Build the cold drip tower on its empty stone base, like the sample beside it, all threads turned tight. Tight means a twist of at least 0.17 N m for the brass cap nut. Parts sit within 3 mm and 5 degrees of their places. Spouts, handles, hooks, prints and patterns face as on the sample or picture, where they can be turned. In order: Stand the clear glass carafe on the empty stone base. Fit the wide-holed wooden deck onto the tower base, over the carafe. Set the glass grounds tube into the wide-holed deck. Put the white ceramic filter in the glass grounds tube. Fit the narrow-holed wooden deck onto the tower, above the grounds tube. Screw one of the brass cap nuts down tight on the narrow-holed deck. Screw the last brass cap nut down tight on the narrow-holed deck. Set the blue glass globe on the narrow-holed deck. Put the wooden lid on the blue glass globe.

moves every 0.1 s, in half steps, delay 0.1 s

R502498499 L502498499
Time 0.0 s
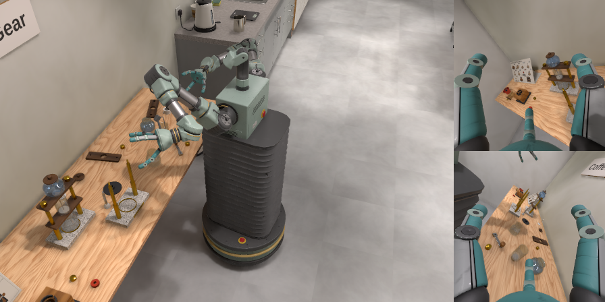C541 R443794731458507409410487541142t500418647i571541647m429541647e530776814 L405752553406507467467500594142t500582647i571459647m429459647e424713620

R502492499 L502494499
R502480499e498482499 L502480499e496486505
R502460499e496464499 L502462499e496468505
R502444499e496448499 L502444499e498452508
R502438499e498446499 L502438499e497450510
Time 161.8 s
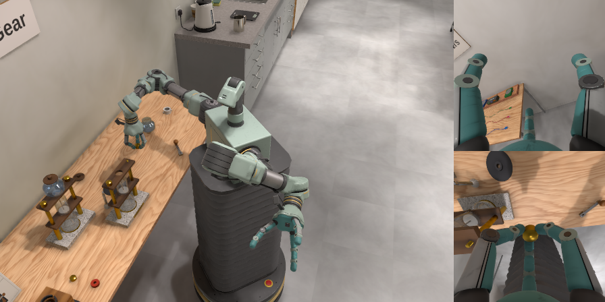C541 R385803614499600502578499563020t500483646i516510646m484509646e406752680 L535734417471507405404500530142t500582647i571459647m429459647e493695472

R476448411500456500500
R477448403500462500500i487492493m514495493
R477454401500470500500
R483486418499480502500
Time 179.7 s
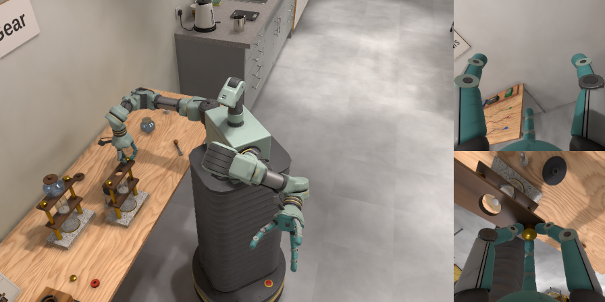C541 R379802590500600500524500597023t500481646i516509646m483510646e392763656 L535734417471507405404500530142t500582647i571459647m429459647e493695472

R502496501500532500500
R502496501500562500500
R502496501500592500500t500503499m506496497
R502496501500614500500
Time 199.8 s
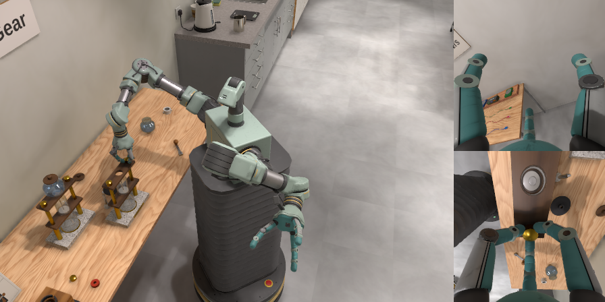C541 R380803590500600500431500572020t500483645i518506645m486510646e399724655 L535734417471507405404500530142t500582647i571459647m429459647e493695472

Rt500499500i501501500m499500500
Rt500497500i502502500m498500500
Rt500497500i502502500m497501500
R501498502t500494500i504504500m494502500
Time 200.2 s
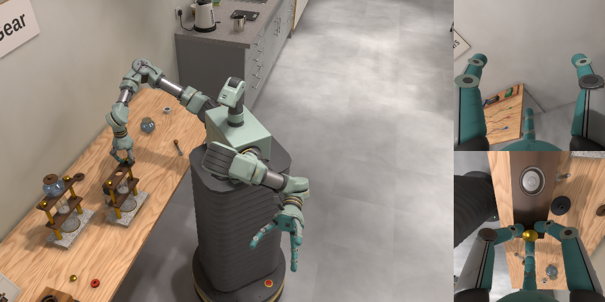C541 R379804590500600500431500573026t500480645i520507645m483511646e399724655 L535734416471507405404500530142t500582647i571459647m429459647e493695472

Rt500494501i504506501m493503500
Ri505507501m496502500
Ri502504501m498501500
Ri502503501
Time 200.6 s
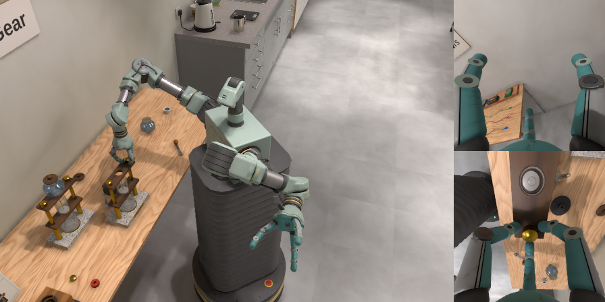C541 R380803590500600500431500573038t500474646i524513646m477514646e399724655 L535734417471507405404500530142t500582647i571459647m429459647e493695472

Rt500499500i501502501
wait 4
R501502502
hold
hold
hold
R502494501i501501501
R504484501501498498500t500495500i505504501m495502500
R504466501t500486500i514509501m488506500
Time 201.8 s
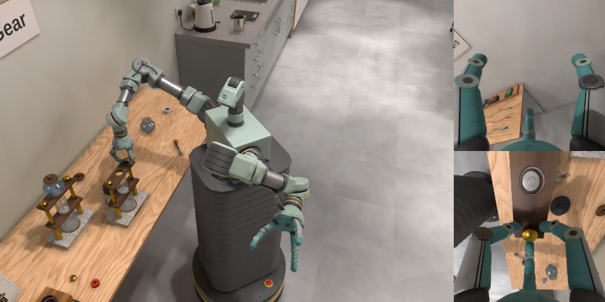C541 R380803590500600500431500572041t500472646i525515647m476514646e400724655 L535734417471507405404500530142t500582647i571459647m429459647e493695472

R501450504t500479500i518510500m482510500
R489436524501498502500t500475500i521511499m478513500
R474436551503498505500t500478500i519510499m480512500
R461466582504498507500e518520558
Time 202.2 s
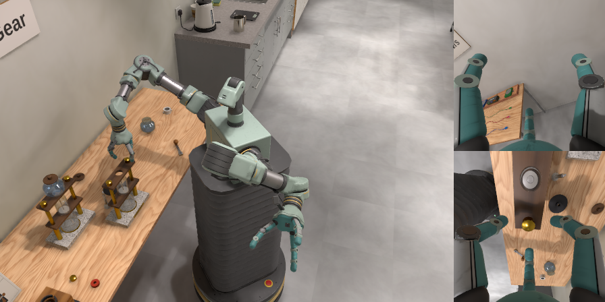C541 R378793594499600501430499571094t500444647i547527647m453527647e403720658 L535734416471507405404500530142t500582647i571459647m429459647e493695472

R452502603508498509500e510552570
R448530616511498512500
R449538620512496514500e516566572
R457538621512496514500e522572573
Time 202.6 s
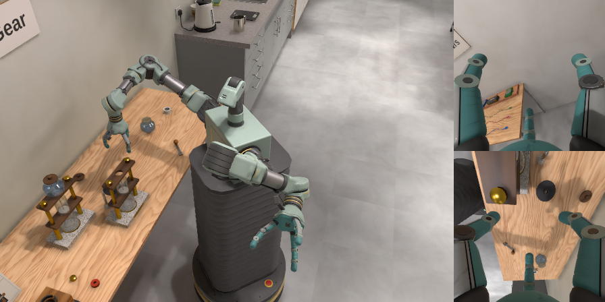C541 R368796613493600506429491570107t500438646i553531646m447531647e406729671 L535734417471507405404500530142t500582647i571459647m429459647e493695472

R466538621512496514500e528574573
R473536624512496514500e534578573
R477538625514496517500
R485538625514496515500
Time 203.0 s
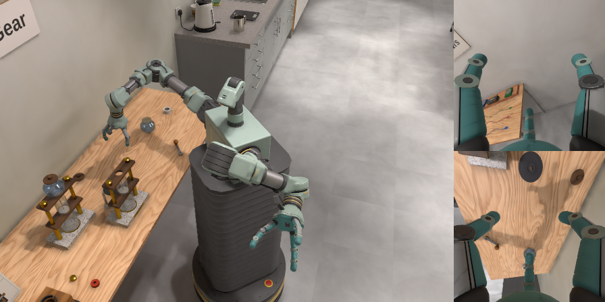C541 R362802632485598512429481568107t500438646i553531646m447531647e410740682 L535734417471507405404500530142t500582647i571459647m429459647e493695472

R492540625514498515500
R500540625512496514500
R508540626512496514500
R515538625512496514500
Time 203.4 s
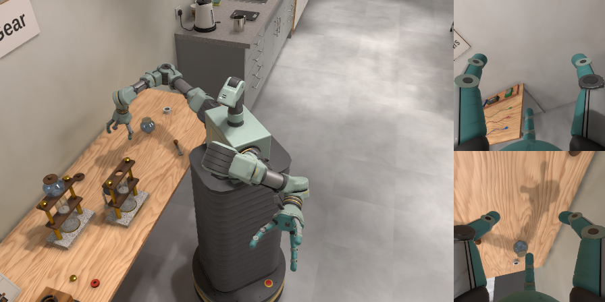C541 R360811658475595520429469563107t500438646i553531646m447531647e424755697 L535734417471507405404500530142t500582647i571459647m429459647e493695472

R523538626514498515500
R530538624514498515500
R534538623514496515500e600578543
R542536619512496514500e605582534
